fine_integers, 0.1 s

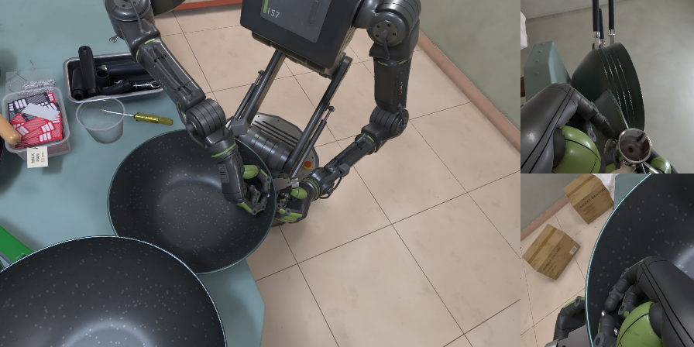R 465 174 81, -43 74 -51, 89 25 -38, 0, tips 17 35 105, 18 57 108, 7 43 74, -10 41 66, -21 39 59. L 459 184 78, 49 -71 50, -84 -54 5, 5, tips 16 -33 124, 16 -61 125, 6 -43 74, -10 -40 66, -22 -39 60. Camera 849 244 750, -53 -15 -83, -48 86 16
46543,17383,8142,-14562,-15571,-3530,0,1728,3525,10485,1847,5706,10759,655,4344,7401,-962,4052,6589,-2139,3895,5895,45864,18376,7791,11183,-5538,18897,451,1554,-3255,12367,1573,-6074,12520,609,-4338,7426,-965,-4007,6582,-2168,-3879,5959

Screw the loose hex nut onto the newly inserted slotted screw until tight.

46106,17859,7736,-14546,-15599,-3481,14,1928,5025,9785,2147,4306,9859,654,4338,7140,-963,4052,6331,-2034,3894,5636,46037,17960,8052,11190,-5539,18920,983,1354,-2732,12474,1558,-6092,12525,571,-4349,7374,-967,-3997,6581,-2149,-3875,5958
